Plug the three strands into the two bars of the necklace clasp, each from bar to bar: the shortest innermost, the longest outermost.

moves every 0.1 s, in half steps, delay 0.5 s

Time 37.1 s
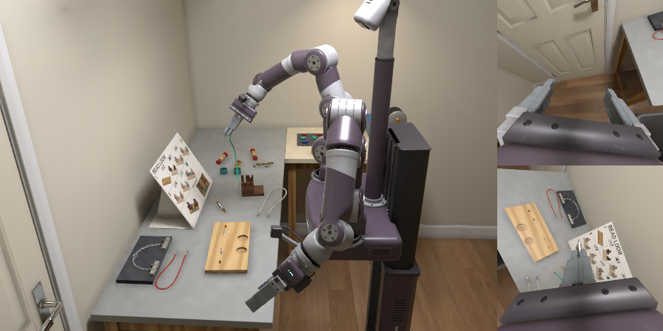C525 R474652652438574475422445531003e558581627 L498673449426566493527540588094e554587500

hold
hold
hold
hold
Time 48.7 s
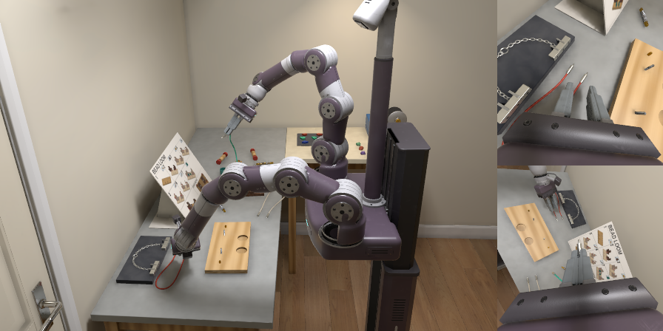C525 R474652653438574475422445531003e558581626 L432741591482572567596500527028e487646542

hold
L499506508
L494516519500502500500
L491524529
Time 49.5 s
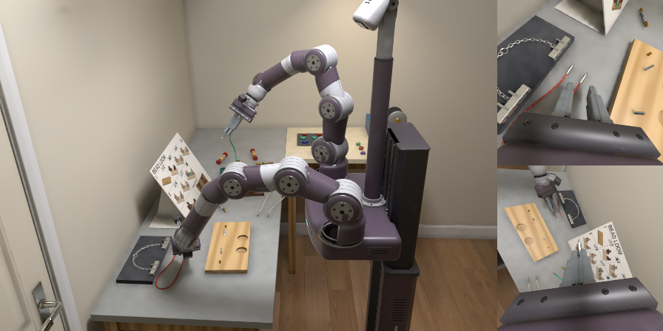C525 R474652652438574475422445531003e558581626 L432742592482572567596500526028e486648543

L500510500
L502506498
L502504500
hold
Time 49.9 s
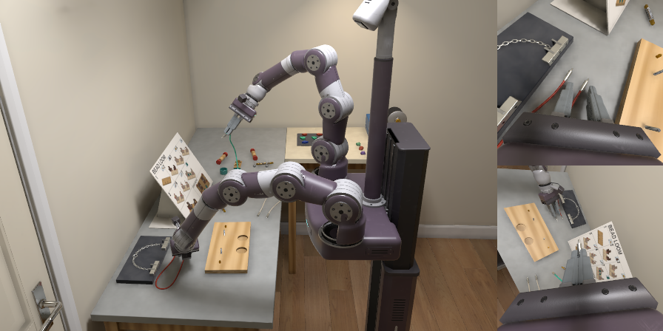C525 R474652653438574475422445531003e558581626 L430747598483573567597500526028e486656546

hold
L502506500500500500472
hold
hold
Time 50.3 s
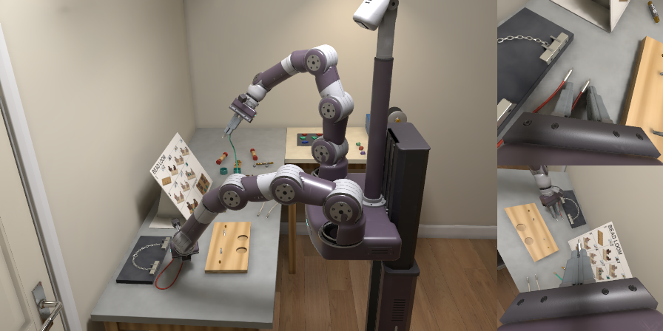C525 R474652652438574475422445531003e558580626 L430749598482572567597500526028e486658546

hold
hold
hold
hold
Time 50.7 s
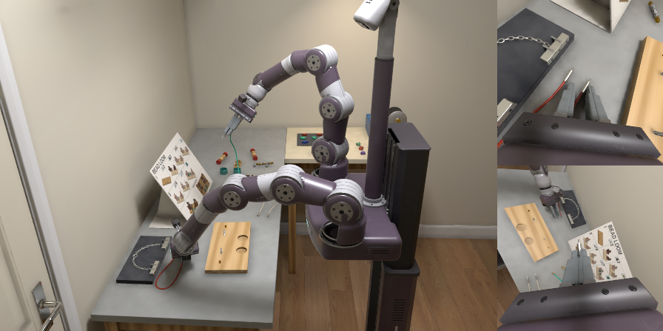C525 R474652653438574475422445531003e558581627 L429749598482572567597501526008e486658546

hold
hold
hold
hold
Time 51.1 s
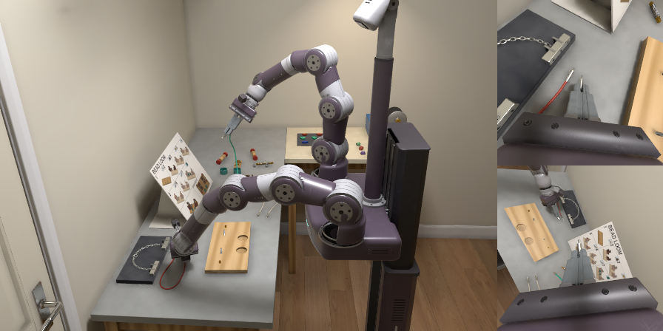C525 R474652652438574475422445531003e558581626 L429749598481572567597501526003e486658546

hold
hold
hold
hold
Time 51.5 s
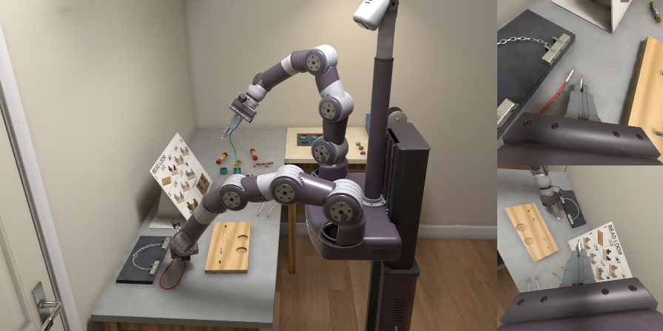C525 R474652652438574475422445531003e558581626 L429749598481572567597501526003e486658546

hold
hold
L508486501
L510462501
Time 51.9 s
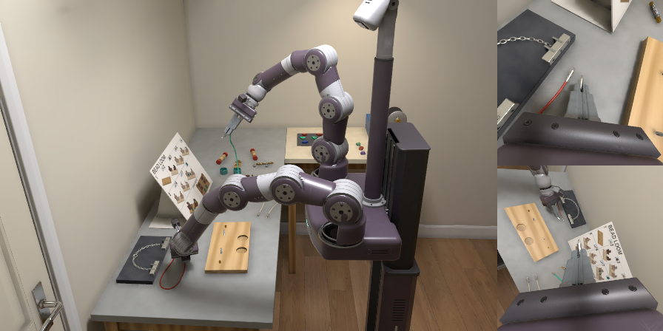C525 R474652652438574475422445531003e558581626 L429749598481572567597501526003e486658546

L511430507498494498500
L519412512500486498500
L530404521500474500500
L539406528500466500500
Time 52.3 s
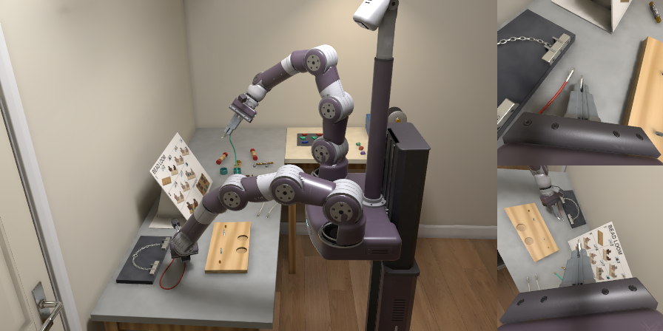C525 R474652652438574475422445531003e558581626 L429749598481572567597501526003e486658546

L545408532498462500500
L545410532498460500500
L543414530498456500500
L537424529500452500500
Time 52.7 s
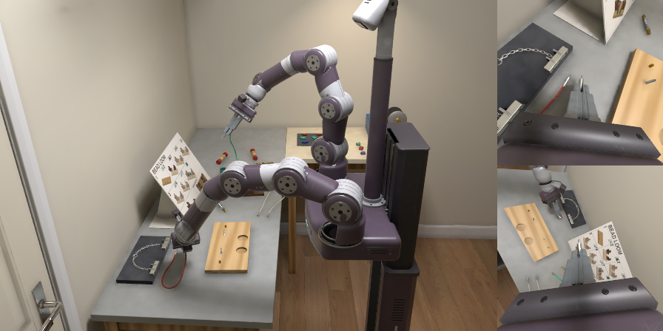C525 R474652653438574475422445531003e558581626 L431738600479572566595500531003e488645547

L524452520500456500500
L509480513500462498500
L499500510500464498500
L489520507500464498500
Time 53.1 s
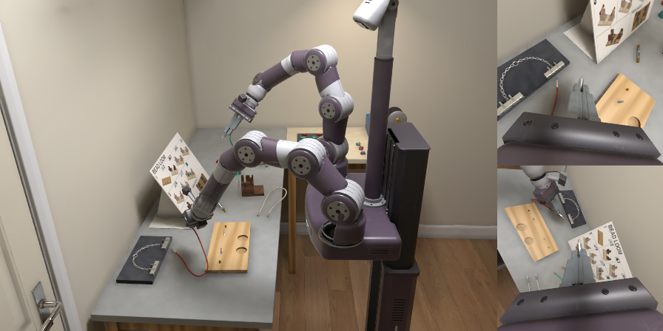C525 R474652653438574475422445531003e558581626 L439719606462572558584501554003e501624553

L478538500498460500500
Re500498500 L463556494498458502500e500602520
Re498498500 L451572491500458504500e475592533
Re498498502 L445584491500460504500e460586540
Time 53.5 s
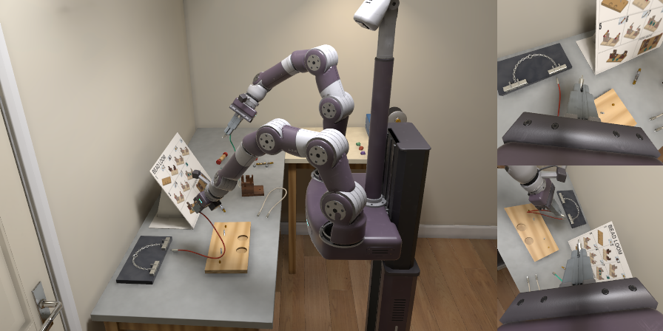C525 R474652653438574475422445531003e558581627 L444708611446573542561500579003e519624556

Re498498500 L445590489500462502500e454584543
Re500498500 L453584491500470502500e458576538
L465574493500482504500e463564530
Re502504500 L478560498500492504500e472550521
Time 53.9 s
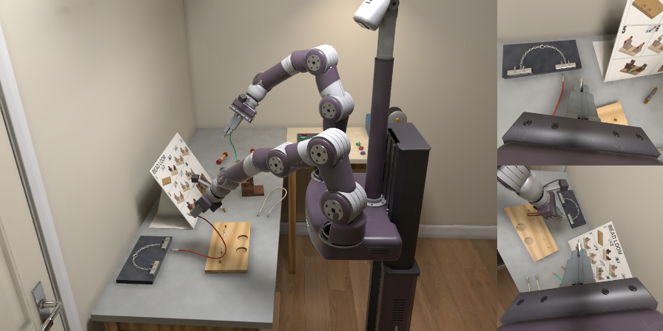C525 R474652653438574475422445531003e558580627 L438718612437573525536500593003e520644559

Re498500500 L484546500e479540512
L490528499
L496514498502500500500
hold
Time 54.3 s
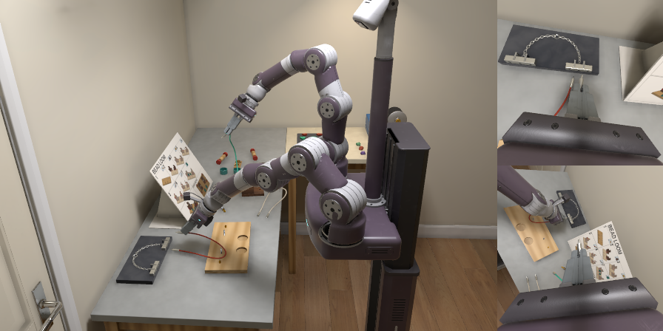C525 R473652653438574475422445531003e558580626 L427736610433573509513500599003e511659567

hold
hold
hold
hold
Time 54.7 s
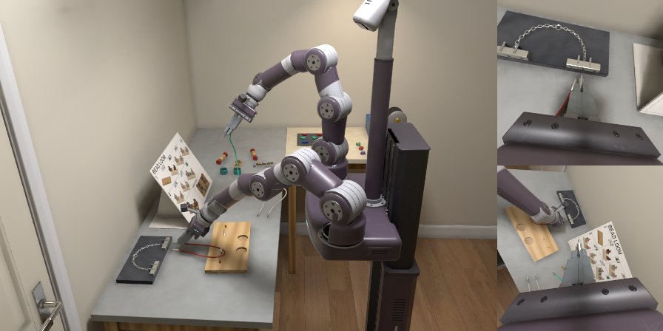C525 R474652653438574475422445531003e558580626 L424745610431572507511500599003e509665569

hold
hold
hold
hold
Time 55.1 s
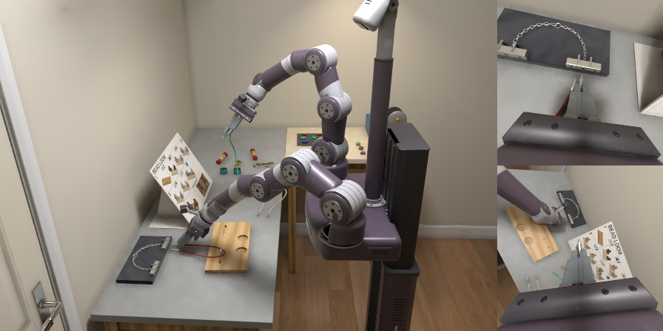C525 R474652653438574475422445531003e558580626 L424745611432573507511500599003e509665569

hold
hold
hold
L494496501500500496500
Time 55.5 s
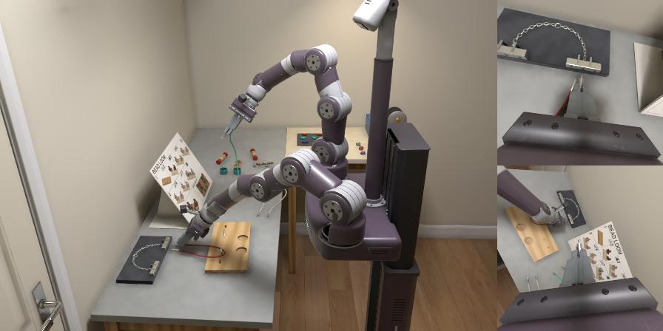C525 R474652653438574475422445531003e558580626 L424745611432573507511500599003e509665569

L486494501499500494500
L484494502
L488496499
L490496499500500502500
L488498499501500506500
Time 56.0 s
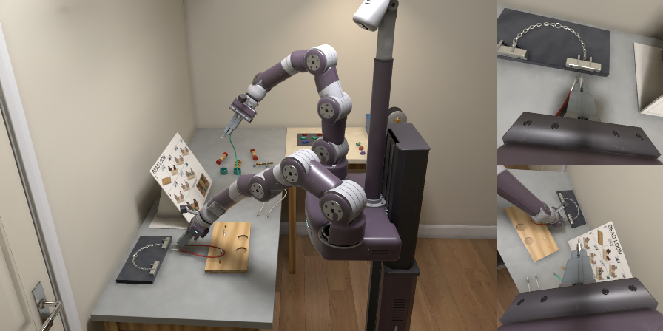C525 R474652653438574475422445531003e558580626 L424745611432573507511500599003e508665569

L482494502501500514500
L476492502502500520500e506528497
L468490505502500518500
L462490506503500514500
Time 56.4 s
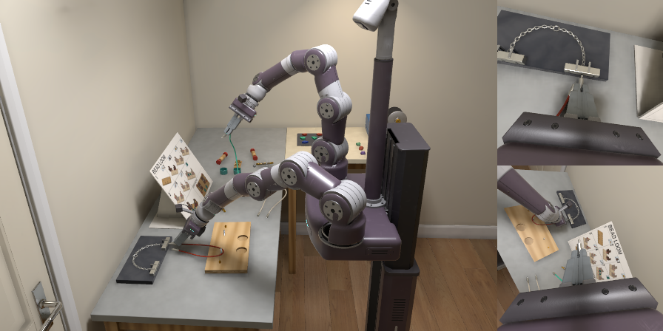C525 R474652653438574475422445531003e558580626 L421745611434575507510500599003e505665570

L468492505503500510500
L470490505e492508501
L480494502
L490494501
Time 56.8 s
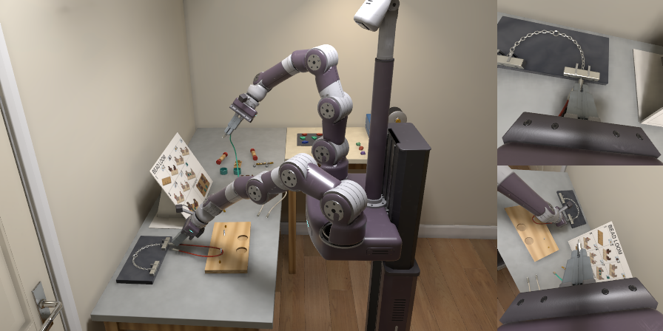C525 R474652653438574475422445531003e558581626 L419744611428569507511501599003e506669570

L502498498
L510498497
L508498497
hold
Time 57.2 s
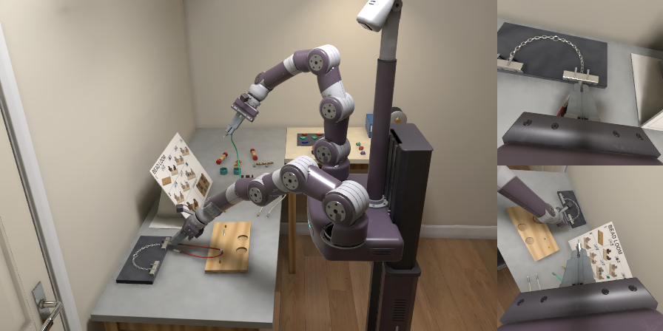C525 R475651652438574475422445531003e558580627 L418744612427568507510501599003e505669570

hold
hold
hold
hold
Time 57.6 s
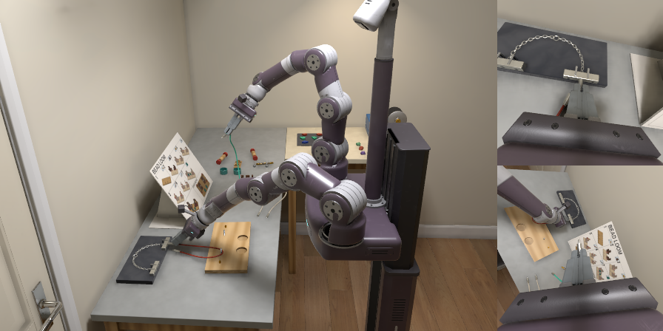C525 R473652653438574475422445531003e558580627 L419744611425566508510500599003e507669569

hold
hold
hold
hold
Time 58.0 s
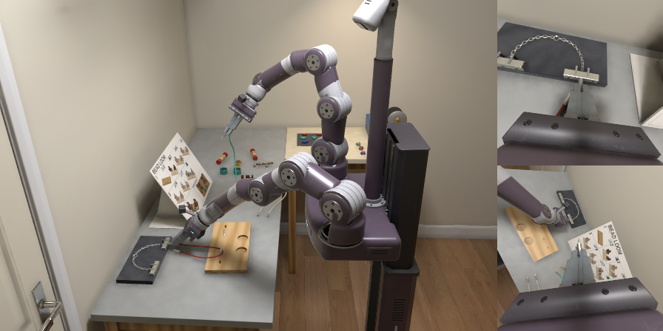C525 R474652653438574475422445531003e558580626 L419744611425566508510500599003e508669569

hold
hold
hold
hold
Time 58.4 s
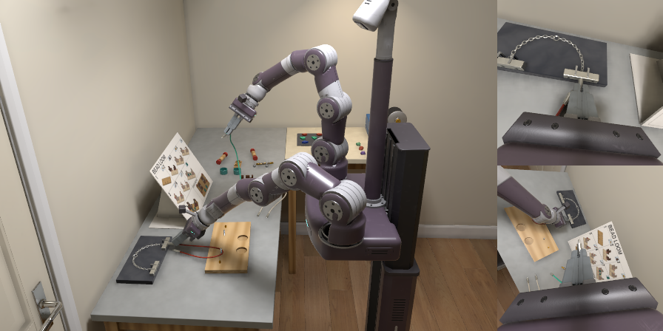C525 R474652653438574475422445531003e558580626 L419744611425566508510500599003e508669569

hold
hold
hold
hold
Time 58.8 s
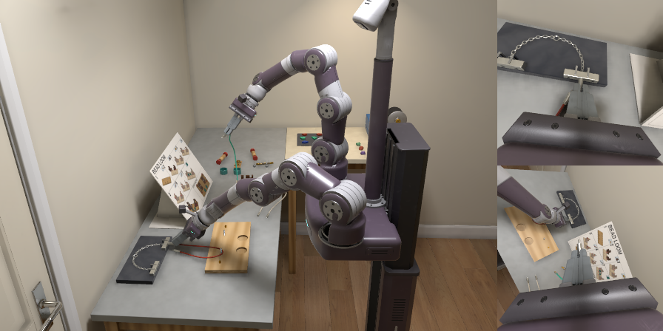C525 R474652653438574475422445531003e558580626 L419744611425565508510500599003e508669569

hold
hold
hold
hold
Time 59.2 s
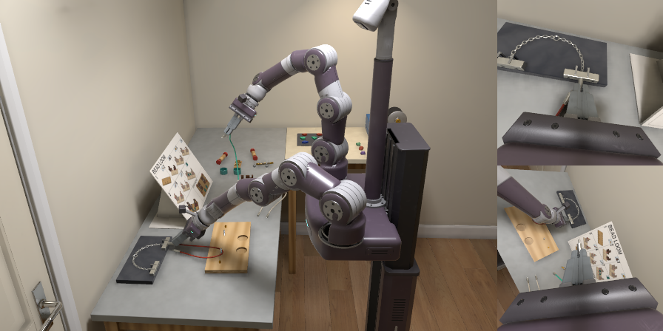C525 R474652653438574475422445531003e558580626 L419744611425565508510500599003e508669569

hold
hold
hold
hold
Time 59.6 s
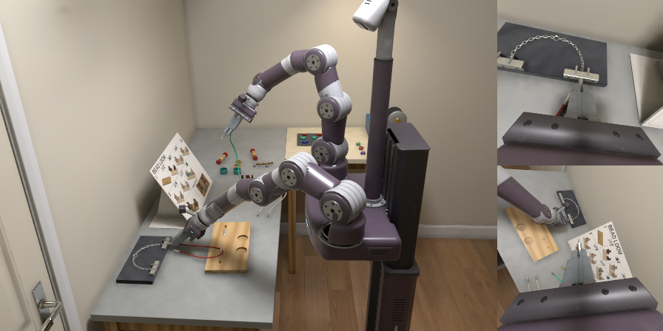C525 R474652653438574475422445531003e558580626 L419744611425565508510500599003e508669569

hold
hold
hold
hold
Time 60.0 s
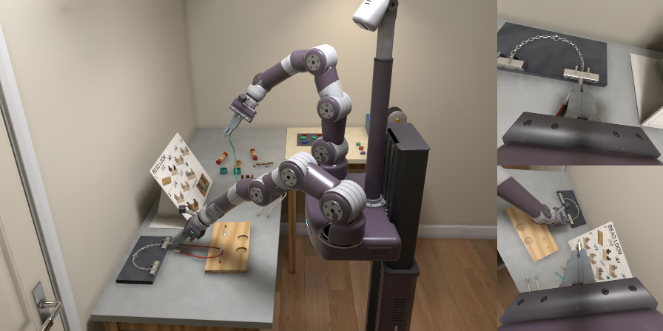C525 R474652653438574475422445531003e558580626 L419744611425565508510500599003e508669569

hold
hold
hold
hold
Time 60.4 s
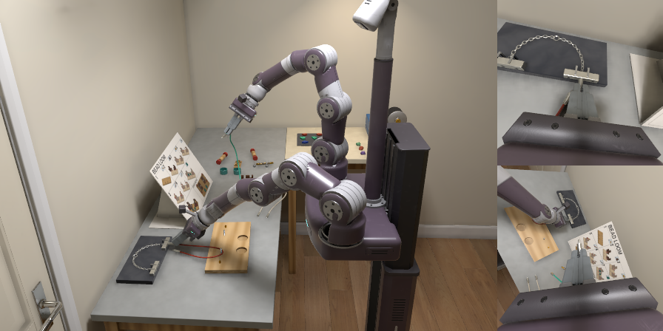C525 R474652653438574475422445531003e558580626 L419744611425565508510500599003e508669569

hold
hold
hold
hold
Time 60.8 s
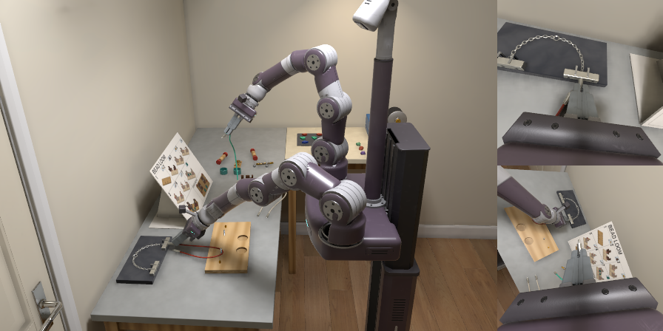C525 R474652653438574475422445531003e558580626 L419744611425565508510500599003e508669569

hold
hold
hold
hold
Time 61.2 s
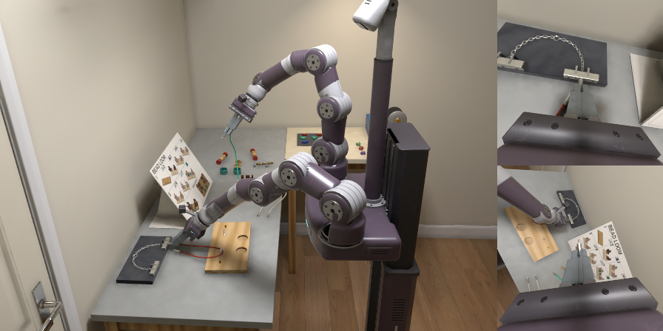C525 R474652653438574475422445531003e558580626 L419744611425565508510500599003e508669569

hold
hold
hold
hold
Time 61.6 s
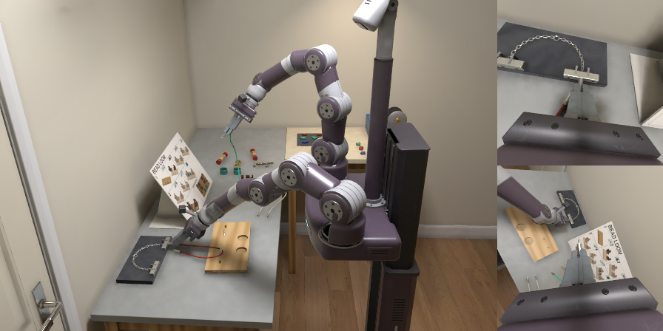C525 R474652653438574475422445531003e558580626 L419744611425565508510500599003e508669569

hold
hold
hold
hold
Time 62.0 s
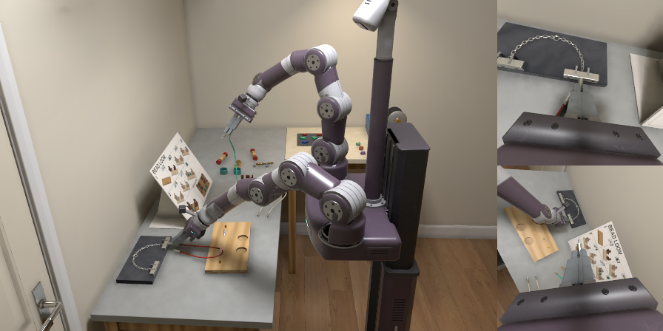C525 R474652653438574475422445531003e558580626 L419744611425565508510500599003e508669569

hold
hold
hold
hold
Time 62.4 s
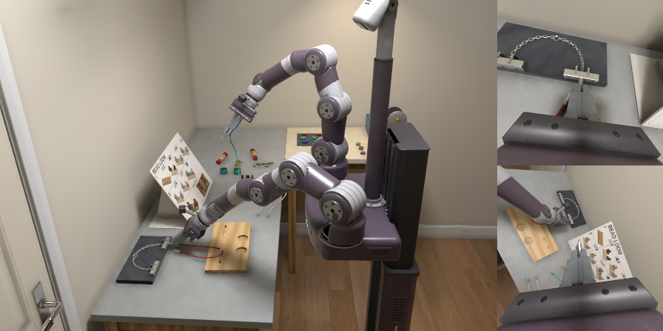C525 R474652653438574475422445531003e558580626 L419744611425565508510500599003e508669569

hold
L504496498500500500510
hold
hold
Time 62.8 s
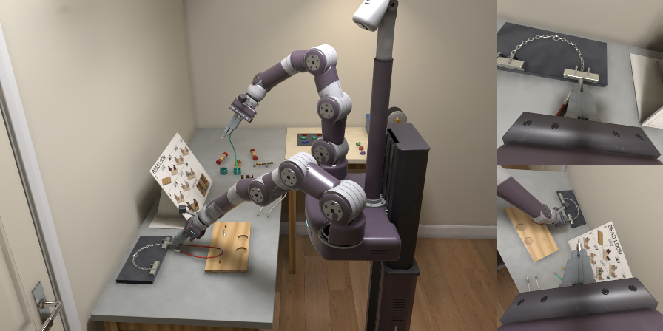C525 R474652653438574475422445531003e558580626 L419744611425565508510500599003e508669569

hold
L500498498
L500496498
L502488498
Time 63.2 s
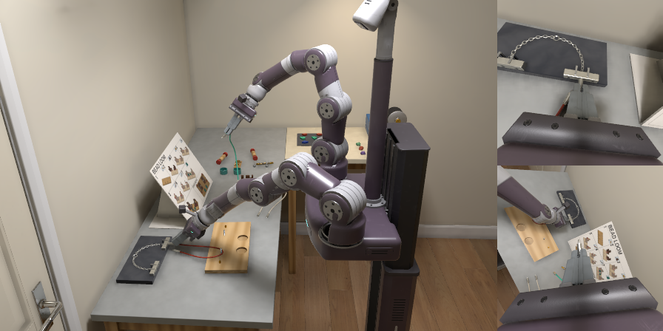C525 R474652653438574475422445531003e558580626 L419744611425566508510500599013e508669569

L506474497
L517464492500500498500
L534462481500500496500
L545472469499500492504
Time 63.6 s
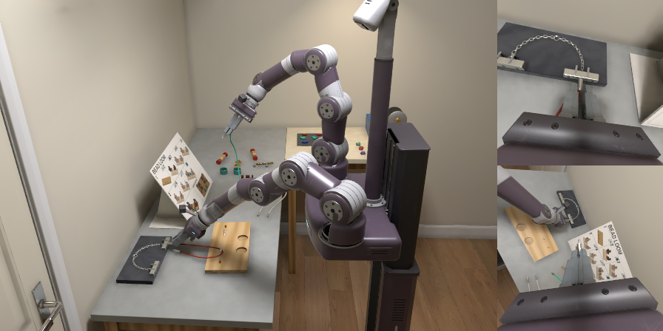C525 R474652653438574475422445531003e558580626 L419744611425566508510500599013e508669569

L546496459499498488500
L533518463499498488500
L512528477
L499524492
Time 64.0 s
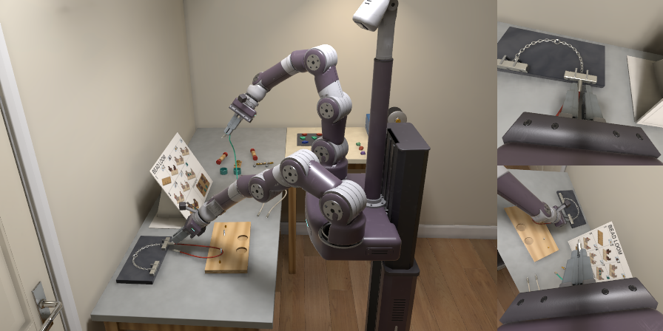C525 R474652653438574475422445531003e558580626 L421739611425566508511500599013e510661568

hold
hold
hold
hold
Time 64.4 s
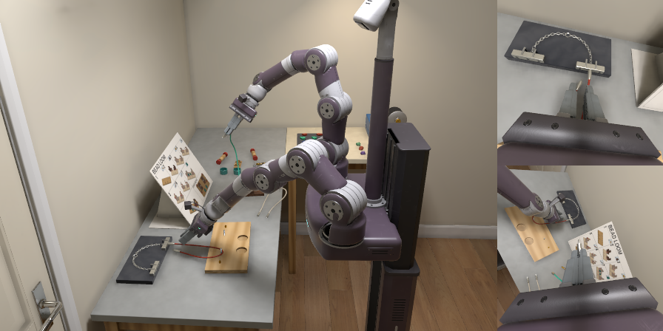C525 R474652653438574475422445531003e558580627 L429739604430571507510500599017e512657565

hold
hold
hold
L502498498
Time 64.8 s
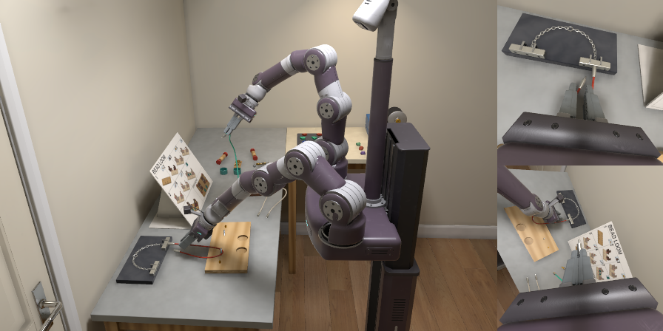C525 R474652653438574475422445531003e558580626 L428742604430571507510500600017e511658565

hold
hold
hold
hold
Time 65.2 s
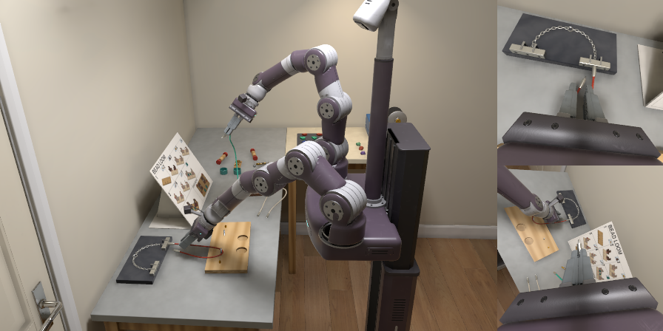C525 R474652653438574475422445531003e558580627 L428742604430571507510500600017e511658565

hold
hold
hold
L490508499
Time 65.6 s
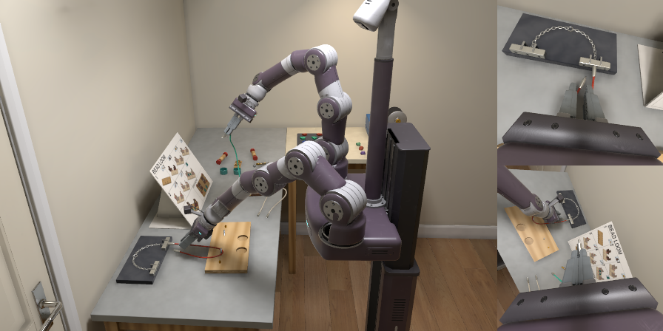C525 R474652653438574475422445531003e558580626 L428742604430571507510500600017e511658565

L480518500500500498500
L482528498
L488526497
L494518499
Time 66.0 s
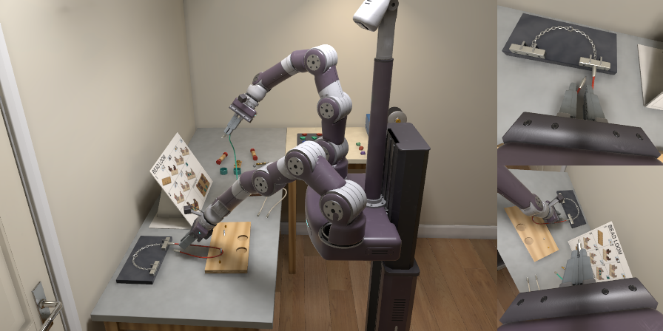C525 R474652653438574475422445531003e558580626 L428742604430571507510500600017e511658565

L500510498
L502506498
L502506498
hold
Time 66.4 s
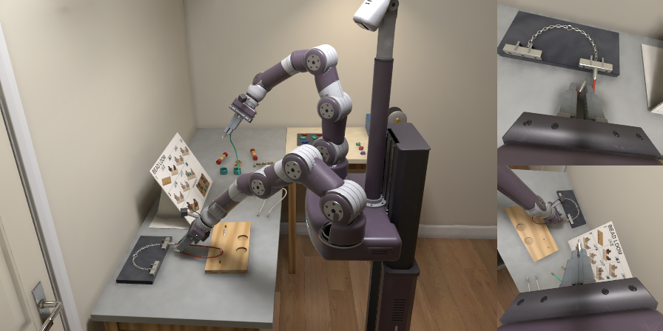C525 R474652653438574475422445531003e558580626 L425745604431572507510500600017e508661566

L500500498500500500483
hold
L502500498
hold
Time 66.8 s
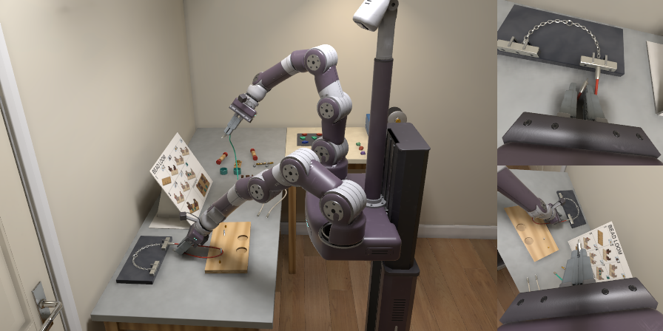C525 R474652653438574475422445531003e558580626 L424749604431572507510500600017e508665566

hold
hold
L504480498
L508458495
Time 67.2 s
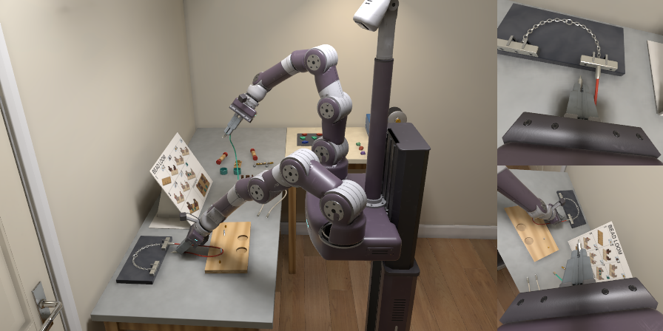C525 R474652653438574475422445531003e558580627 L424749604431572507510500600003e507665566

L521432490
L540420482
L552412477
L558410474
